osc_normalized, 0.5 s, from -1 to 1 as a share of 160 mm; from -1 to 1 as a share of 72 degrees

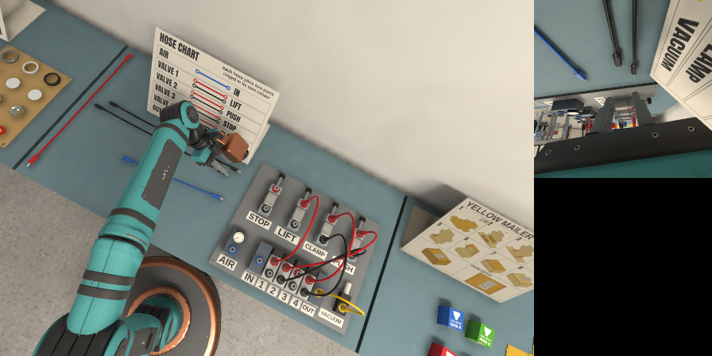R 608 188 88, 19 -62 -76, 93 35 -6, 33. Base. Camera 369 -26 961, 33 9 -94, 68 -72 17

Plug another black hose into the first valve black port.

[-0.025, 0.055, -0.051, 0.009, -0.019, -0.031, 0.41, 0.000, 0.000, 0.000]
